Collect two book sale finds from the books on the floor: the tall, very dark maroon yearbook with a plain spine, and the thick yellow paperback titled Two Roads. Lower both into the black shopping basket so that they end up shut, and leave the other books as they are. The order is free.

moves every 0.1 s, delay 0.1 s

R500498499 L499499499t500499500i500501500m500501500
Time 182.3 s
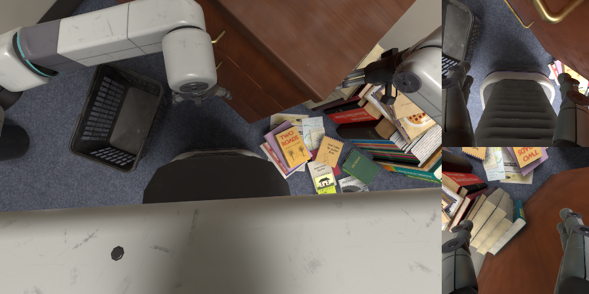C593 R606644288500600500400500495126t500425646i512574647m488574647e646561204 L491634276500600500600500505126t500575645i512426647m488426647e398583270

R499504494500499500500 L500501498501502498500t500494500i500506500m500506500
R498513486500497500500 L501504495502506495500t500488500i500512500m500512500
R496525476500495500500 L501508492504511491500t500489500i500511500m500511500
R496534468500494500500 L501511491505514488500t500491500i500511500m500511500
R495541461500493500500 L502513490506516486500t500493500i500511500m500511500
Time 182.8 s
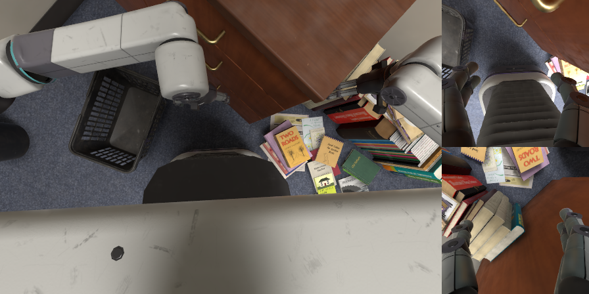C593 R605652282500600500400500490126t500425646i512574647m488574647e645562201 L492637274509600503599491494107t500563646i512439647m488439647e394583268

R495544459501492500500 L502513490506517486500t500494500i500511500m500511500
R495546457501491500500 L502513489506517486500t500494500i500510500m500510500
R495546458500491500500 L502513490506517486500t500494500i500504500m500504500
R494546458500492500500 L502514490506517485500t500493500i500503500m500503500
R494546458501492500500 L502514491506517485500t500501500i500503500m500503500
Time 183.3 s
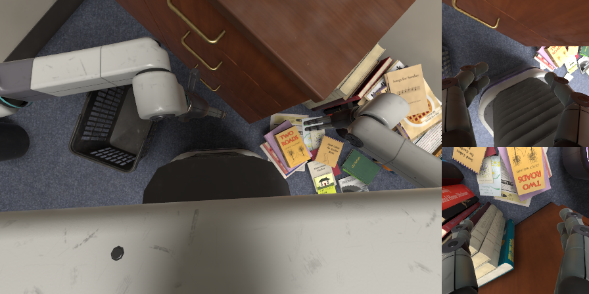C593 R602676261500600499403500476126t500425646i512574647m488574647e643563192 L494645269535594507588470463085t500553646i512451647m488451647e382582257

R495545458501492500500e485518482 L502514491506517486500t500490500i500512499m500512499
R495545458500491500500e483520481 L503514490506517486500t500498500i500501500m500501500
R495544460500492500500 L503514489506517485500t500492499i500503500m500503500
R495541462500492500500 L503514490506517485500t500501499i500495500m500495500
R495534469501494500500 L502514491506517486500i500496500m500496500
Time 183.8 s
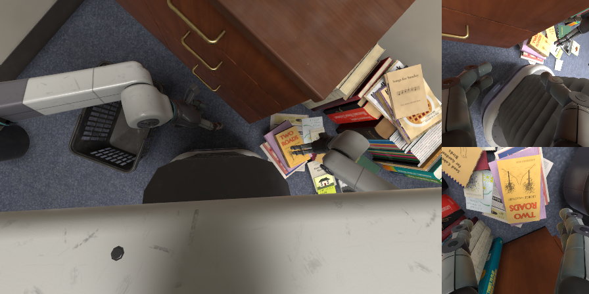C593 R600701240500600500408500462126t500425646i512574647m488574647e635572183 L496652264559581501562456436072t500546646i512457647m488457647e373579248

R497524477501496500500 L503514491506517486500
R499513487500497500500 L503514492506516486500t500501500
L503514492506516486500
L503511493506513488500
L502508494505510490500
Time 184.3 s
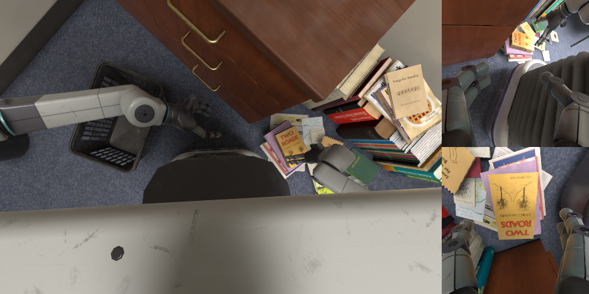C593 R599710231500600500410500456126t500425646i512574647m488574647e630577180 L498660260575565489529452417078t500548645i512453647m488453647e372580245

L502504496503507494500
hold
L501499499501501499500
L500498499
hold
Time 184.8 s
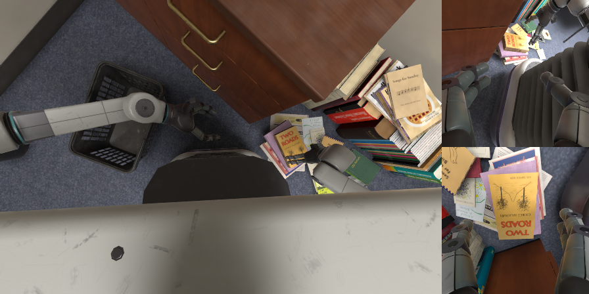C593 R599710231500600500410500456126t500425646i512574647m488574647e630577180 L499662258579560485519453414078t500548645i512453647m488453647e373585240

hold
hold
L500498499
R500498499
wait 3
R500510501
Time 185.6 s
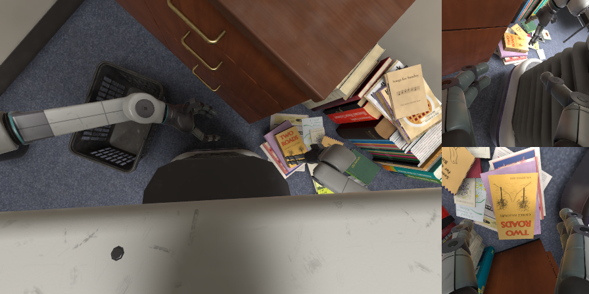C593 R599710231500600500410500456126t500425646i512574647m488574647e630577180 L499662258579560485519454414078t500548645i512453647m488453647e373584240

R500522501
R500532501501501500500
R500537501 L500498500
R500539500
R501535500
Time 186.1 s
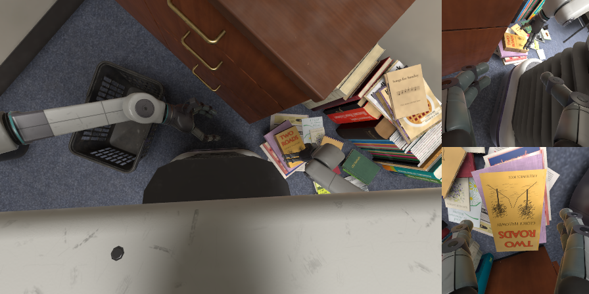C593 R599725232500600501410500457126t500425646i512574647m488574647e624587181 L499662258579560485519454414078t500548645i512453647m488453647e373584240

R500528500
R500522500
R500518500
R500515500e487513504
R500508499 L500499499
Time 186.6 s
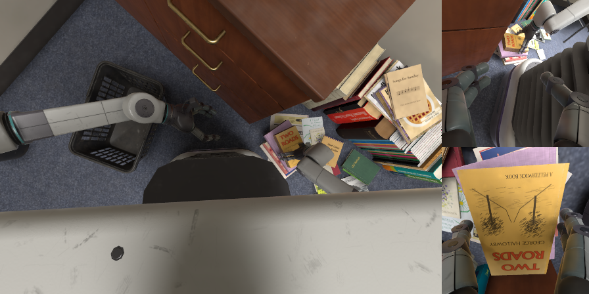C593 R599738232500600501410500457126t500425646i512574647m488574647e616597185 L499661258579560485519454414078t500548645i512453647m488453647e373584240

hold
R500499500
hold
Rt500503500i500498500m500498500
Rt500505500i500495500m500495500
hold
Rt500504500i500496500m500496500
Rt500504500i500496500m500496500
Ri500496500m500496500
Rt500503500i500496500m500496500
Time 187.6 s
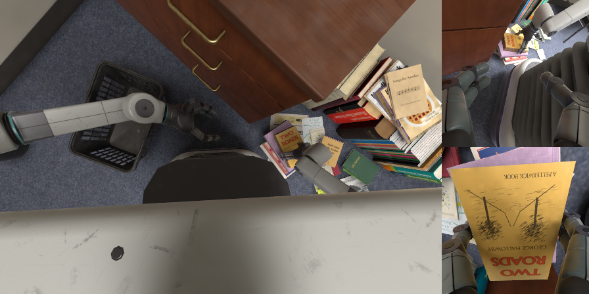C593 R599740232500600501410500457115t500433646i512565647m488565647e614599185 L499661258579560485519453414078t500548645i512453647m488453647e373584240

Rt500503500i500496500m500496500
Ri500496500m500496500
Rt500503500i500496500m500496500
Rt500504501
Rt500517503i500488502m500488502
Rt500529502i500478502m500478502
Rt500531501i500475502m500475502
R500497500t500532499i500472501m500472501
R500492500
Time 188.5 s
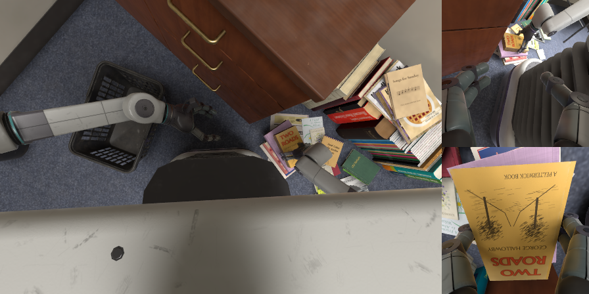C593 R599740232500600501410500457105t500439646i512561647m488561647e614599185 L499661258579560485519454414078t500548645i512453647m488453647e373584240

R500486500
R500482500
R500484500
R500487500
hold
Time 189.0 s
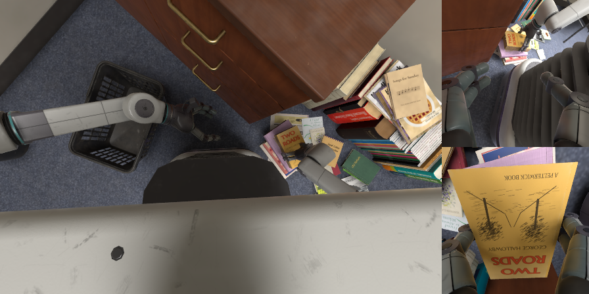C593 R599734232500600500410500457105t500440646i512561647m488561647e617595184 L499661258579560485519454414078t500548645i512453647m488453647e373584240

hold
hold
hold
L500498500
R500492502501500500500e505494505 L500492501e502498493
R499483504e509485509 L500483501501500500500e504493483
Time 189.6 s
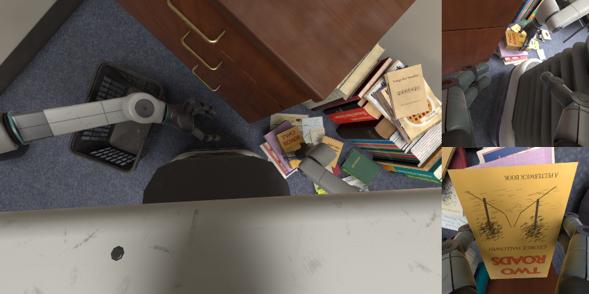C593 R599733232500600500410500457105t500440646i512561647m488561647e618594183 L499661258579560485519453414078t500548645i512453647m488453647e373584240

R500474506502500500500e511476511 L500475501e506486475
R500471501e510472509 L500472499501500500500e507483475
R500471500e508472508 L500472499e507482478
R500474499e505474506 L499475500e508482481
R500477499e502477505 L499479499e509482483
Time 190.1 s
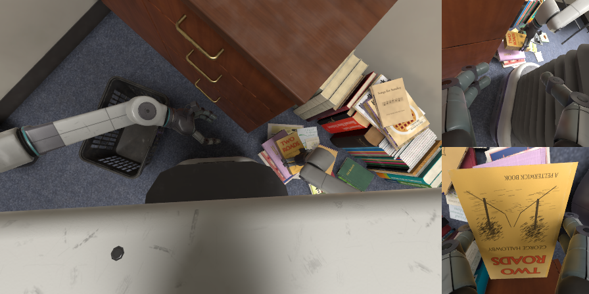C588 R598737243500600502410501457105t500440646i512561647m488561647e622599197 L498665268579560486519455413078t500548645i512453647m488453647e375594239

R500477497e502477505 L500480498e510483483
R500479496499500500500e501477506 L500482498499500500500e511485483
R500484496e497481507 L500487498e513487482
R500492495e496489507 L500495497499500500500e511494485
R500497496 Le506501492
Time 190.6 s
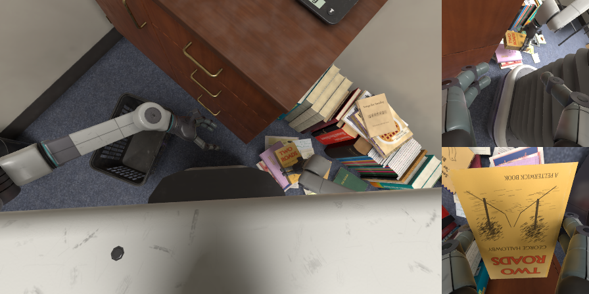C583 R598746252500600501410501456105t500440646i512561647m488561647e622605209 L498673278579560485519454413078t500548645i512453647m488453647e379602239

hold
R500496501500500500500
hold
hold
R498493500503502502500
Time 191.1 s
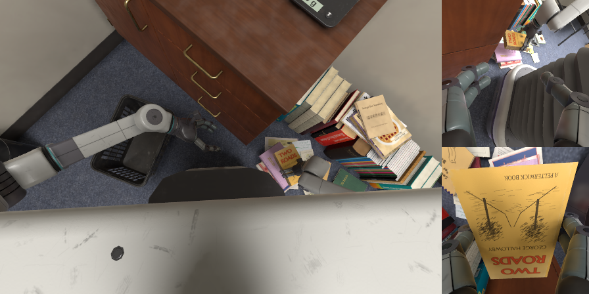C583 R598746251500600500410500456105t500440646i512561647m488561647e621604210 L498674278579560485519453414078t500548645i512453647m488453647e381603237

R497488499505505504500 L500499499
R495483498508508507500 L508501497
R493479497511510509500 L517503493
R491477496512511510500 L525505491
R491476497513512510500 L526506490
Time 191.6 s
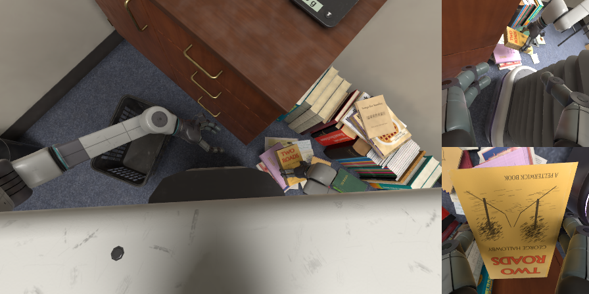C583 R595740251491599513405495468105t500440646i512561647m488561647e624600203 L502676276579560485519453414078t500548645i512453647m488453647e382604238

R490476497513512510500 L527506490500499499500
R491477496513512510500 L527506490
R490478497513512510500 L528506489
R489480496513512510500 L527506490
R487480496513512510500 L527506490
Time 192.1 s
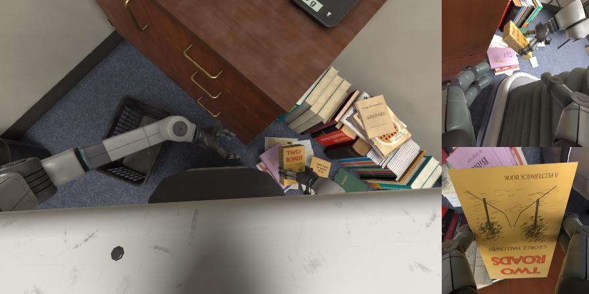C583 R590729250479590537402483486105t500440646i512561647m488561647e616596182 L517680271579559486519453414078t500548645i512453647m488453647e391611240

R486482496513513510500 L527506489500500499500
R486483497513513510500 L526506490
R485484496513512510500 L527507490
R484485496514512510500 L527506490
R483486497513512510500 L526506489
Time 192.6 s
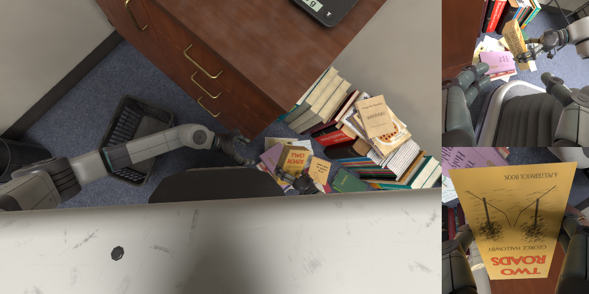C583 R583721249474575561406466502105t500439646i512561647m488561647e598595167 L532684266580558485519453414078t500548645i512453647m488453647e402616241

R482486497513512510500 L526506490501499499500
R483485497513512510500 L528506490
R484486497512511509500 L527506490
R485487498511511508500 L527506490
R488490499509509507500 L523506491
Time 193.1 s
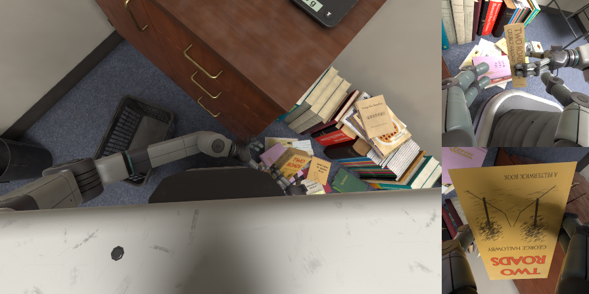C583 R574715248478555581415448512105t500439646i512561647m488561647e581596161 L546688261581558486519453414078t500548645i512453647m488453647e414621241

R492492499506506505500 L519505492
R496495499503502502500 L512502495
hold
L500498500500500499500
L499498500
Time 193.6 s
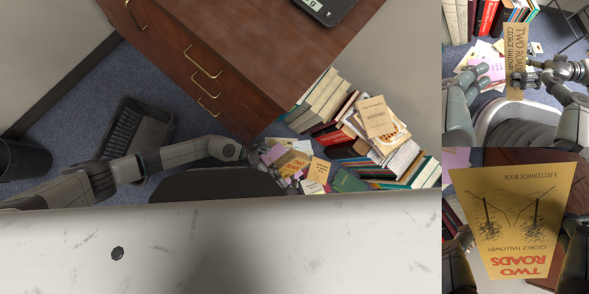C583 R572712248481548586419443514105t500439646i512561647m488561647e576597161 L553690258581558486519453414078t500548645i512453647m488453647e422622241

hold
hold
Le499497508
Le499495514
Lt500499500e499494517
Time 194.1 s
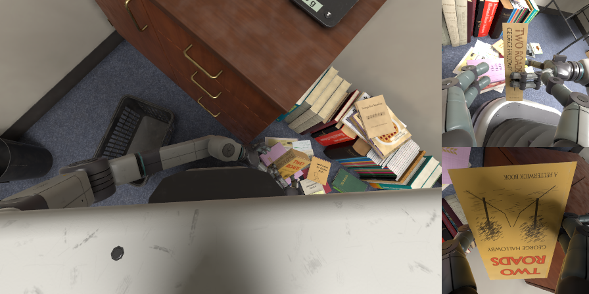C583 R572712249481548586419443514105t500439646i512561647m488561647e576597161 L553690259581557486519453414078t500548645i512453647m488453647e422622242

L504502499t500494500i500505500m500505500
L511507498t500495500
L518512495499499500500t500496500i500505500m500505500
L522516495t500495500i500505500m500505500
L525517494498499500500i500505500m500505500
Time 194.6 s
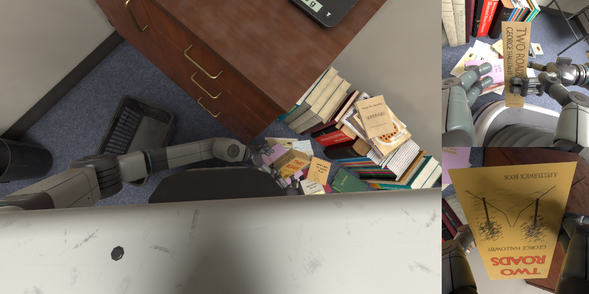C583 R572713249481548586419443514105t500439646i512561647m488561647e576597161 L558694258581557486519452414068t500543645i512458647m488458647e426622244

L525517494t500495500i500505500m500505500
L521514495499499500500t500495500i500505500m500505500
L517511497t500495500i500505500m500505500
L510507498t500495500i500505500m500505500e515499500
L504502499t500495500i500505500m500505500e506499504
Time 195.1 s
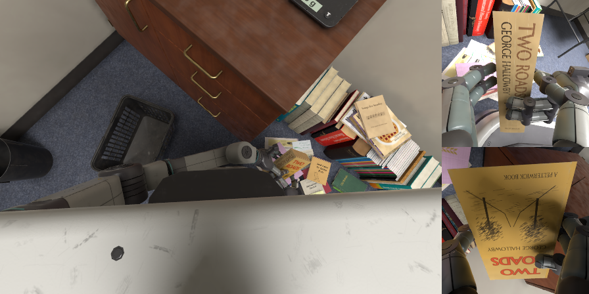C583 R572713249481548586419443514105t500439646i512561647m488561647e576597161 L569702256581556486520450416053t500535645i512465647m488465647e442624239

L500499500500499501500t500495500i500505500m500505500e500499503
Lt500495500i500505500m500505500e500500501
Lt500495500i500505500m500505500
Lt500501500i500502500m500501500
Lt500489497i500509498m500509498
Lt500478492i500517495m500517495
Lt500470488i500522492m500523492
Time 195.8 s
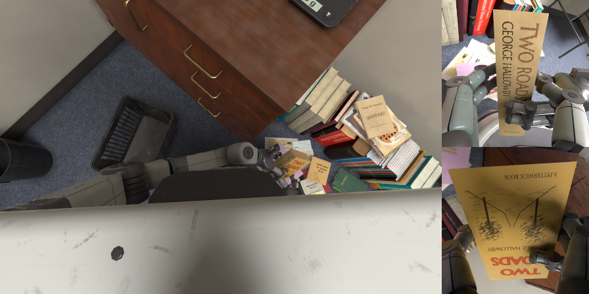C583 R571713249481548586419443514105t500439646i512561647m488561647e576597161 L570703255581557486521450416040t500529645i512472647m488472647e443624240

Li500522493m500522493
Rt500529501i500473501m500474501 Li500523493m500523493
R500499499t500514502i500487502m500488502
Rt500499500i500501500m500501500
hold
Rt500499500i500501500m500501500
Rt500499500i500502500m500502500
Rt500497500i500503500m500503500
